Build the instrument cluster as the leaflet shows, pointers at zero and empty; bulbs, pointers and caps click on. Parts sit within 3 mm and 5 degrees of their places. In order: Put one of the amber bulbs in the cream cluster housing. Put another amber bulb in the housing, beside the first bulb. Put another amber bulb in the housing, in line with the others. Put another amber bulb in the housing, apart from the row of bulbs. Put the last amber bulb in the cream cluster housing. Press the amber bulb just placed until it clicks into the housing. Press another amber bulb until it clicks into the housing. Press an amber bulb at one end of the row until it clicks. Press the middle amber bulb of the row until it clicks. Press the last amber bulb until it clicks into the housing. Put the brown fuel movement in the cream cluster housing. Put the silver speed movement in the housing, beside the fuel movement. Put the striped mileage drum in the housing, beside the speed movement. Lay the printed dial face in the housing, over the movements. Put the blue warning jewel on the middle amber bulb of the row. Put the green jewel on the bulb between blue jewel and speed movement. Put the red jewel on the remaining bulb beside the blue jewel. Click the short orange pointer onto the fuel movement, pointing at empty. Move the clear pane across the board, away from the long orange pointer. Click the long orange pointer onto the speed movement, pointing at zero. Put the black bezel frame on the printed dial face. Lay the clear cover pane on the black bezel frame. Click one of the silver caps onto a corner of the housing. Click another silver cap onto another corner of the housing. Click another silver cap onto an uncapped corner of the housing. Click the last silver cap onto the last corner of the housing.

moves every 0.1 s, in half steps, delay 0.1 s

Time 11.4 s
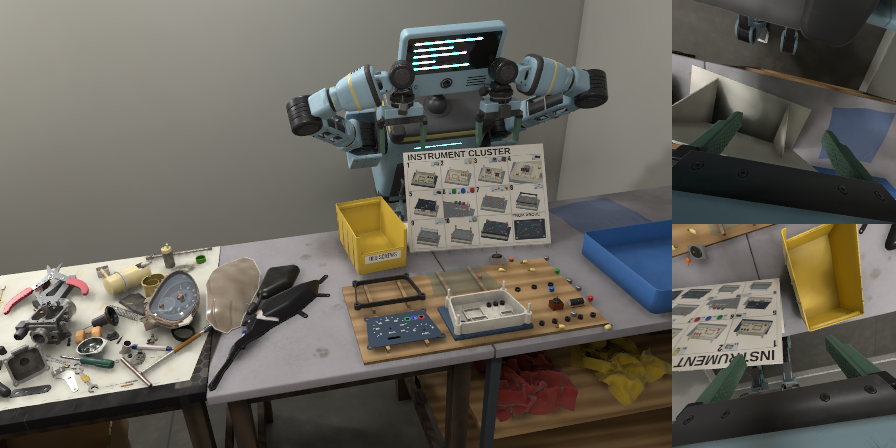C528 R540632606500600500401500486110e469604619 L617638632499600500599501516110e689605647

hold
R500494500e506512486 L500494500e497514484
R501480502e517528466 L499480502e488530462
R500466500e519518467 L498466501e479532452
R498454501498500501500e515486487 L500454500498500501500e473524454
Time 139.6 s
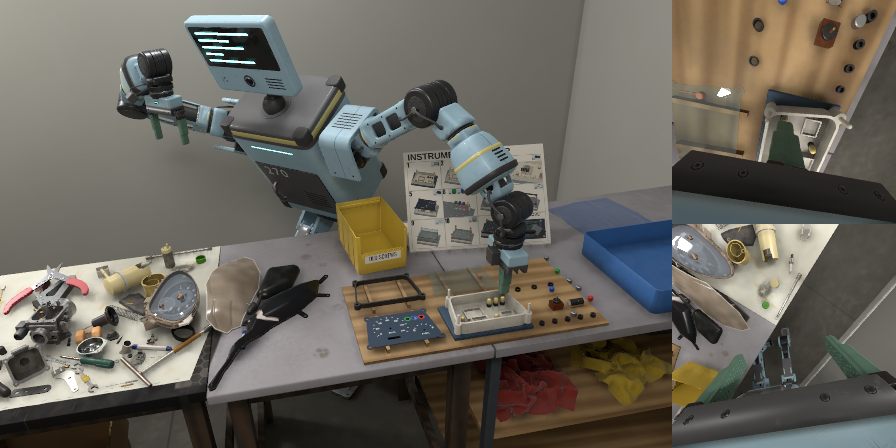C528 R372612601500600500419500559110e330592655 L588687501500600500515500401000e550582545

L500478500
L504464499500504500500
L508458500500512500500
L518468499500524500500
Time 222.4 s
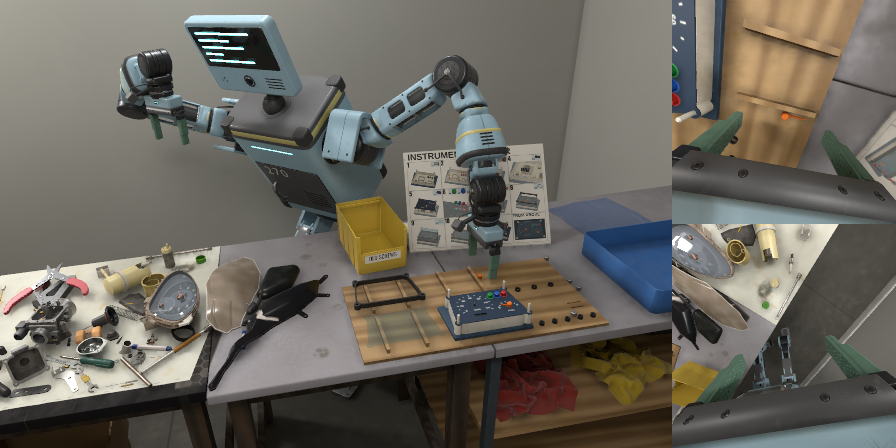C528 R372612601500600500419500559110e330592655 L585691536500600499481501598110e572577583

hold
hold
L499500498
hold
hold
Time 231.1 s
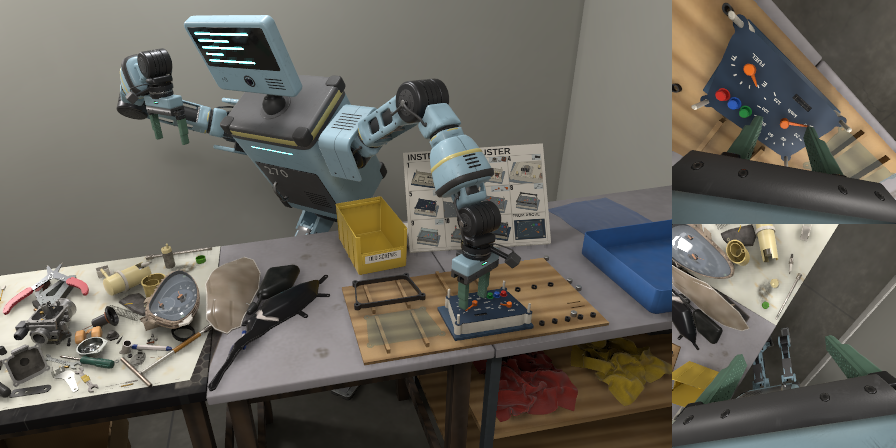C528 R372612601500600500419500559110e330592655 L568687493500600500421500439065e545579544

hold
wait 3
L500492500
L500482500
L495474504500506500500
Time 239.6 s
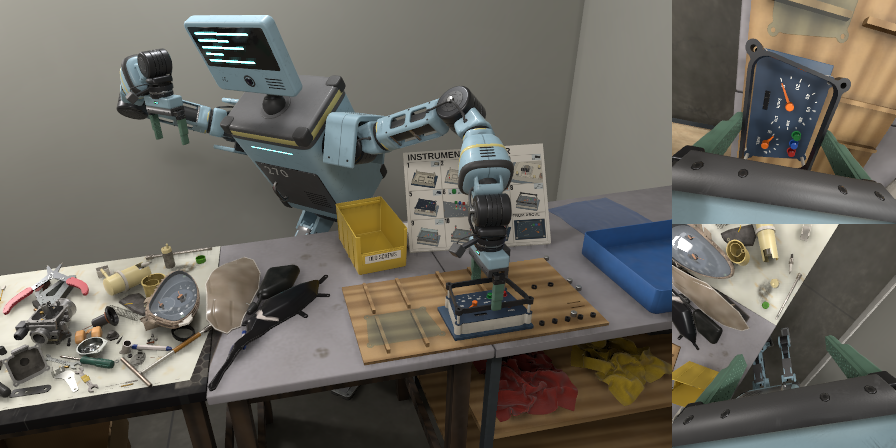C528 R372612601500600500419500559110e330592655 L576682492501600499484501599105e572592561

L500512500
L500512500
L500512500
L500512500
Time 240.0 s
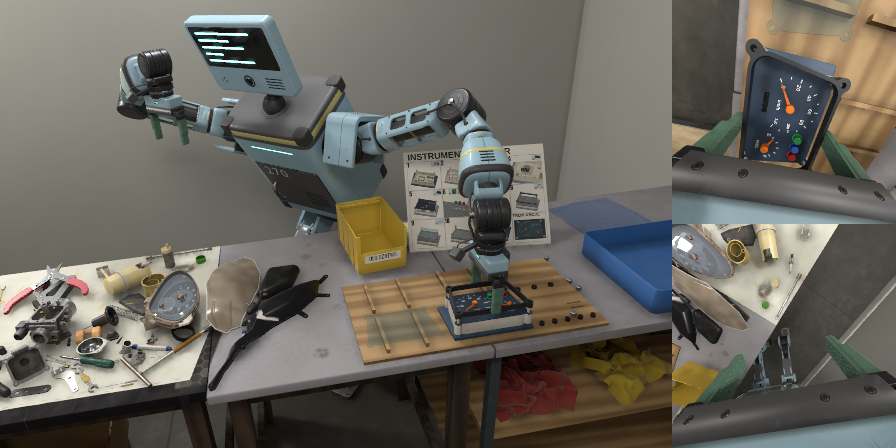C528 R372612601500600500419500559110e330592655 L576684492501600499484501599105e572593560

L500512500
L500510500
L500510500
hold
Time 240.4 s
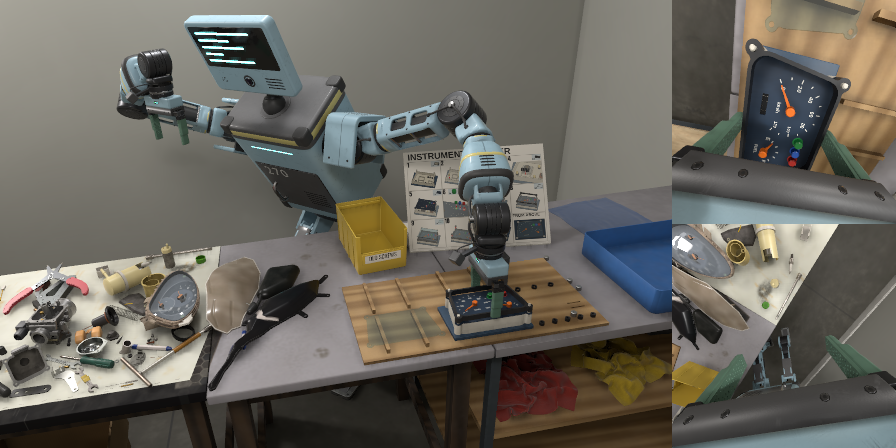C528 R372612601500600500419500559110e330592655 L576687492501600499484501599105e572595560

L500502500
hold
hold
L500500500500500500510
hold
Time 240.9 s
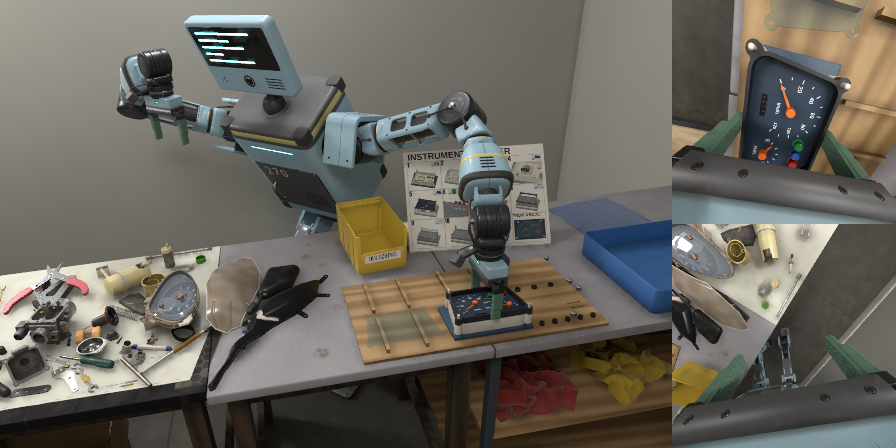C528 R372612601500600500419500559110e330592655 L576688492501600499484501599105e572595559

hold
hold
L500496500
L500486500
L494474500
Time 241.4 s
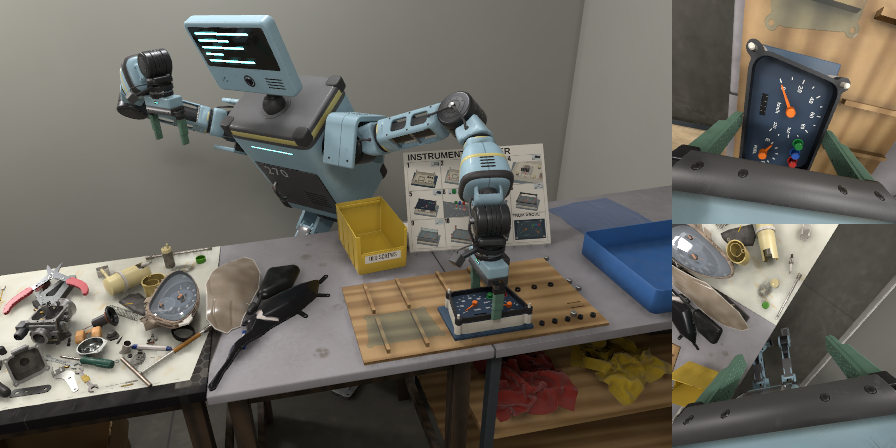C528 R372612601500600500419500559110e330592655 L576686492501600499484501599110e572594560

L487466498
L474470496
L452484494
L433494491
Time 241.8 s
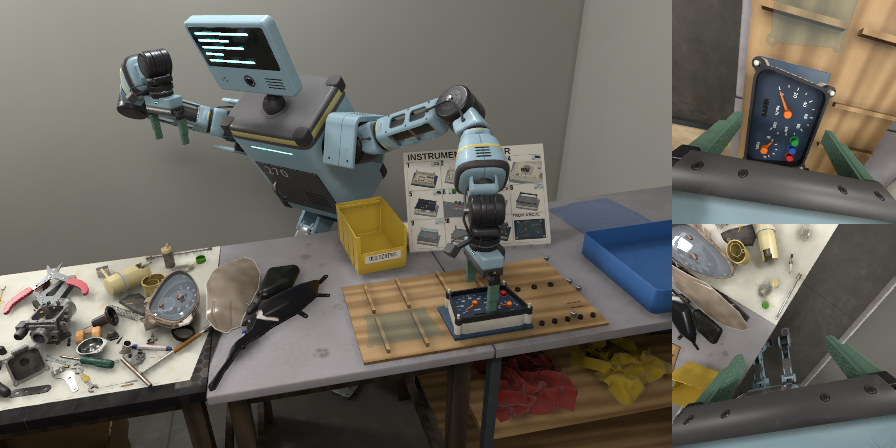C528 R372612601500600500419500559110e330592655 L571681492501600499484501599110e571591561

L417498488
L406500487
L404502488
L404500488501498502500
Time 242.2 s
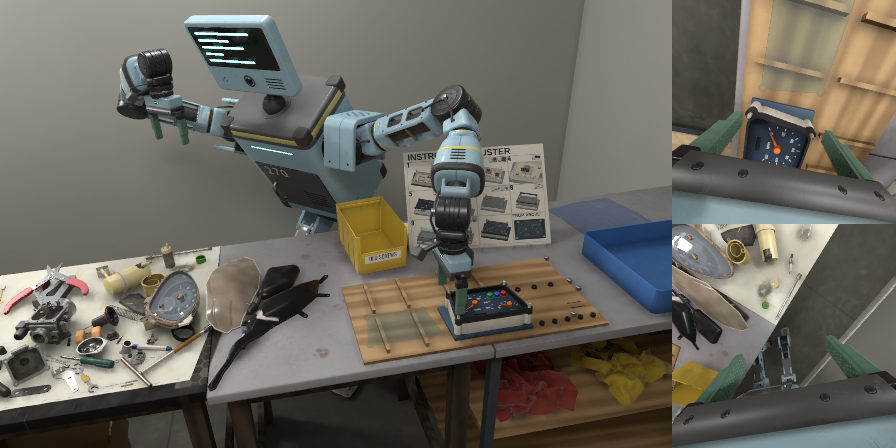C528 R372612601500600500419500559110e330592655 L552680489502600499484501599110e568590557

L404500488
L412502487
L426504489e474504468
L444514494e475502474
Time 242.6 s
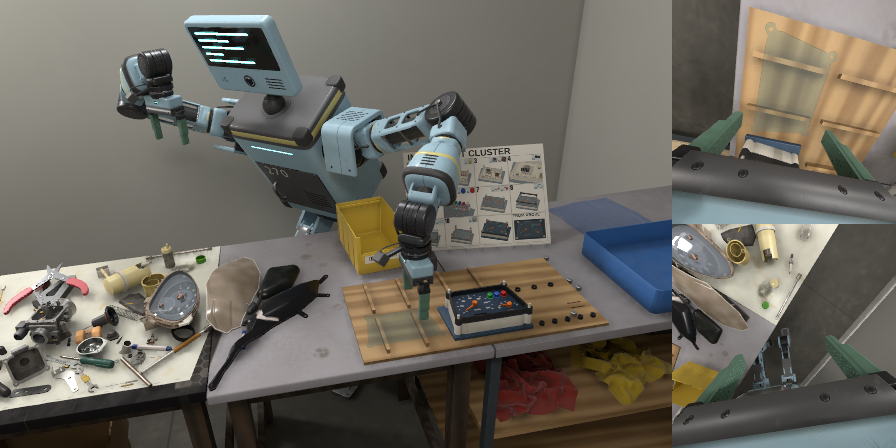C528 R372612601500600500419500559110e330592655 L532681486501600499484501599110e563592550

L465528496
L482534497
L495530497
L499520498
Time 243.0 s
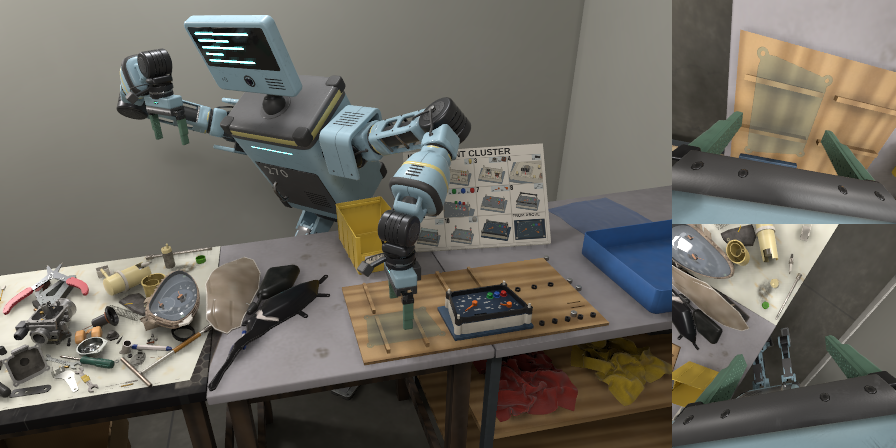C528 R372612601500600500419500559110e330592655 L525687485501600500484501599110e558594544

hold
hold
hold
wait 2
L501512502
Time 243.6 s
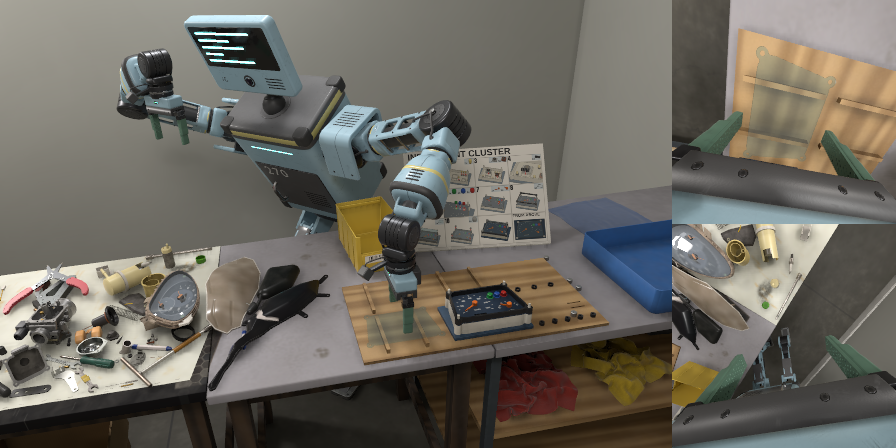C528 R372612601500600500419500559110e330592655 L525688485501600499484501599110e558596544

L501524502500502500500
L500530500
L500526500
L500522500
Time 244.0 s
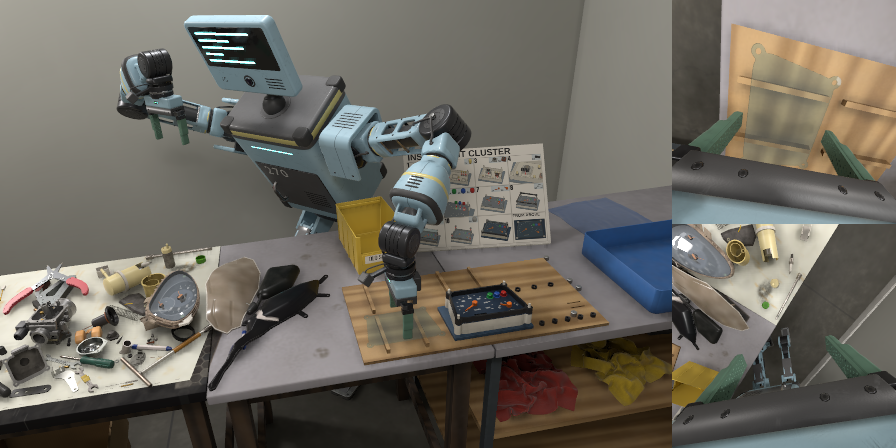C528 R372612601500600500419500559110e330592655 L525693485501600499485501599110e558598542

L500516500
L500510500
L499504498
hold
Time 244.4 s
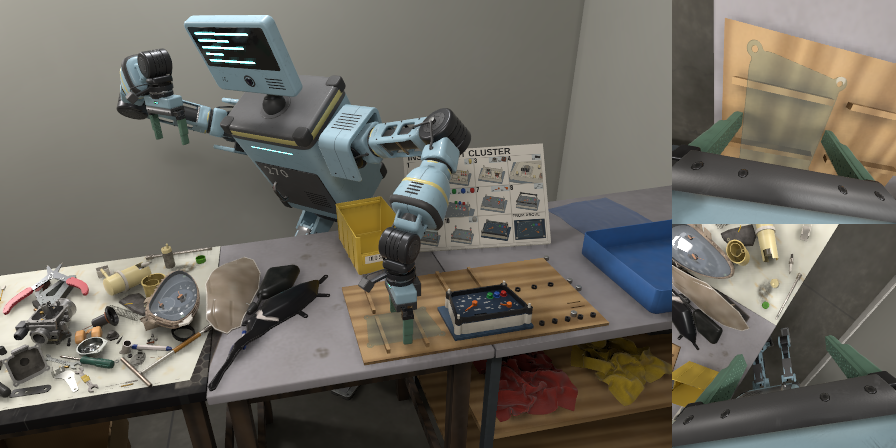C528 R372612601500600500419500559110e330592655 L525697485501600499485501599110e558600541

hold
L500500500500500500460
L500500500500500500460
L500500500500500500460
L500500500500500500490
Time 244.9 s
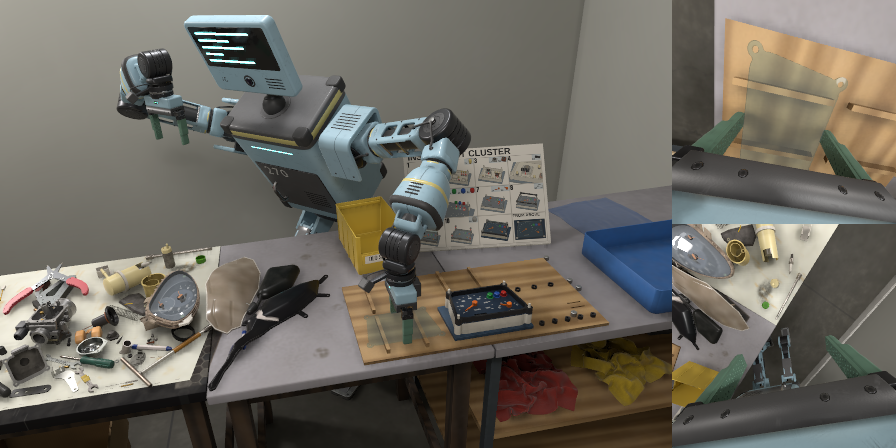C528 R372612601500600500419500559110e330592655 L525697485501600499485501599105e558600541

L500500500500500500490
L500500500500500500490
L500498500
L500490500
L501476502
L504454501
L513438502
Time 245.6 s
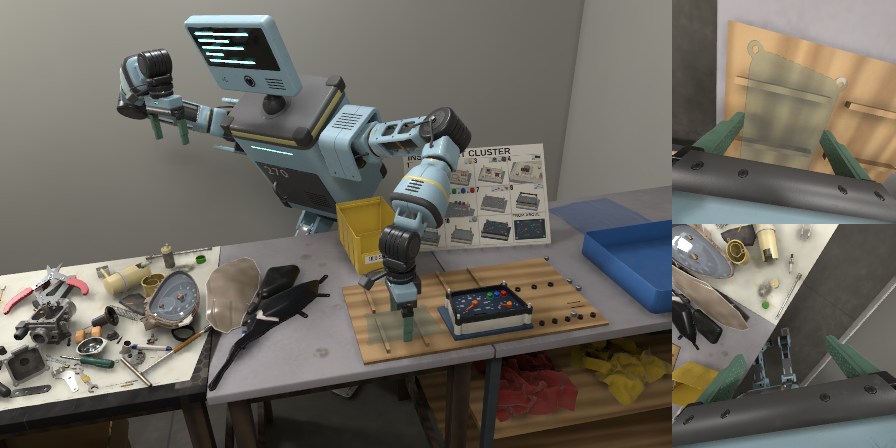C528 R372612601500600500419500559110e330592655 L525694485501600499485501599105e558599542

L531438505
L550446508
L572464509
L590484512
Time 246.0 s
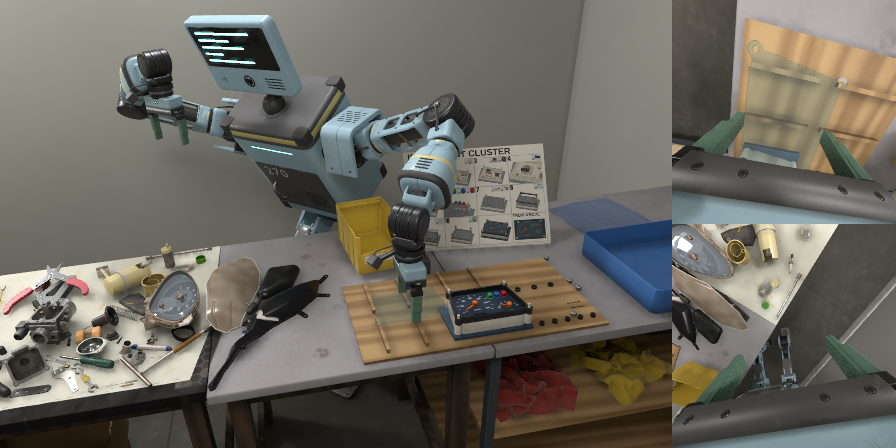C528 R372612601500600500419500559110e330592655 L532681486501600499485501599105e562592549

L598496514
L600498513
L598500512
L596500512
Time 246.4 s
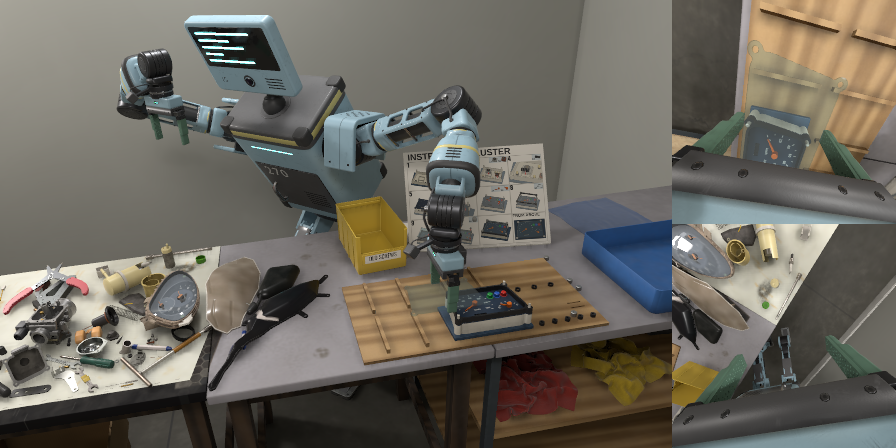C528 R372612601500600500419500559110e330592655 L556679490500600499484501599105e569590559

L585500512
L572498509
L550500506
L528504504
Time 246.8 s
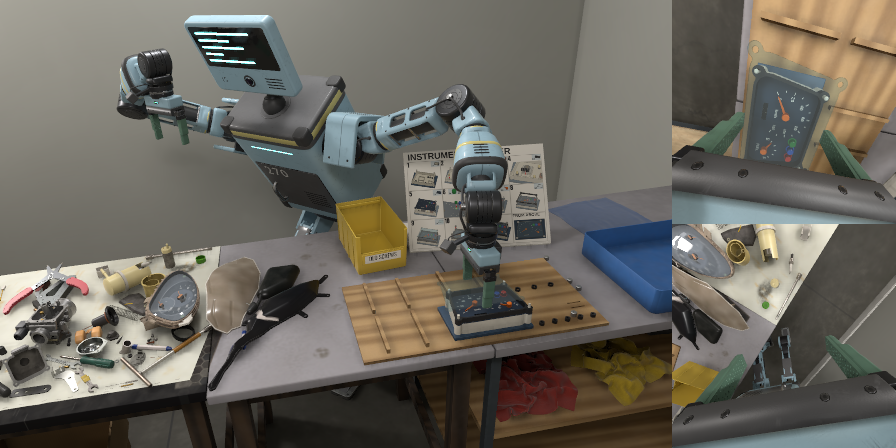C528 R372612601500600500419500559110e330592655 L572679492500600499485501599105e571591562

L511510503
L502514501500498500500
L500510500
L500504500
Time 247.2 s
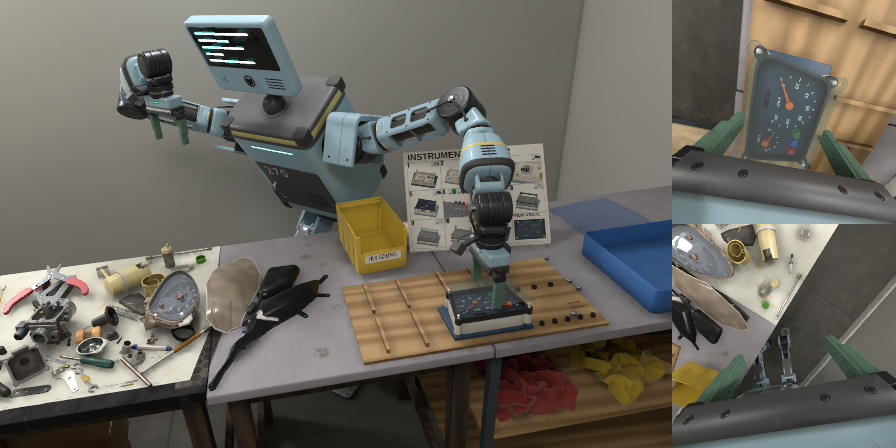C528 R372612601500600500419500559110e330592655 L576681492500600500484501599105e572592562

hold
hold
hold
L499506498
L499510498500502500500
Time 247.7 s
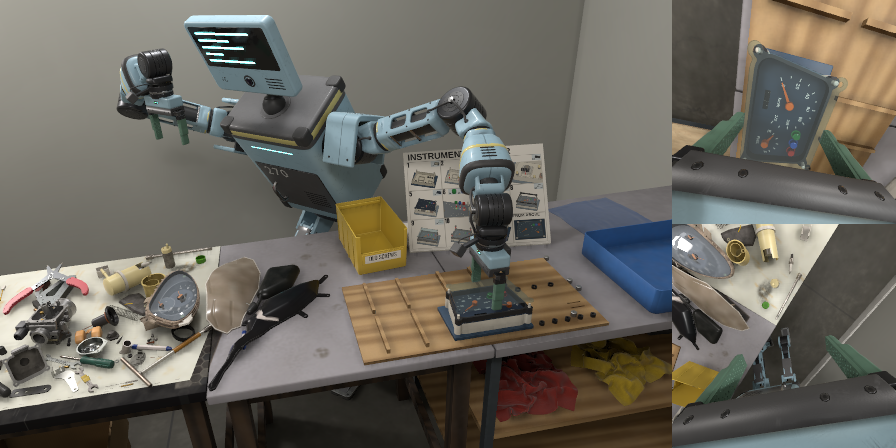C528 R372612601500600500419500559110e330592655 L576681492500600499483501599105e572592562

L500510500
L500508500
L498506501
L500506500
